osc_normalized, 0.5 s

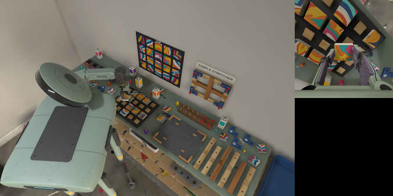R 519 -139 83, 0 1 -100, -5 100 1, 49. Base. Camera -377 -422 1162, 63 8 -77, 7 -100 -4

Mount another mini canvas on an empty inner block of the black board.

[-0.143, -0.482, 0.004, -0.007, 0.002, -0.573, 0.31, 0.000, 0.000, 0.000]
